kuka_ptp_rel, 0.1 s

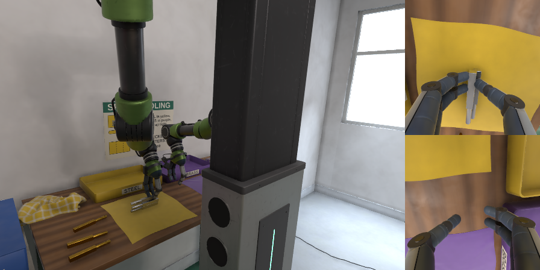R joints -4 11 68 3 -114 4, 464 -190 887, 8 1 -100, 100 0 8, 39, tips 0 -29 145, 12 28 147, -12 28 147. L joints -32 15 61 22 -109 34, 396 -22 883, 0 0 -100, -100 -1 0, 8, tips 0 11 144, 12 -13 146, -12 -13 146. Torso joints 839. Base. Camera -428 457 1344, 73 -66 -21, -66 -75 4

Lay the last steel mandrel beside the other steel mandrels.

R: GRIP(39.1)
L: GRIP(0.0)
L: SET_thumb({thumb_x 0.0, thumb_y 7.1, thumb_z 3.0})
L: SET_index({index_x 0.0, index_y -6.1, index_z 2.0})
L: SET_middle({middle_x 0.0, middle_y -6.0, middle_z 2.0})
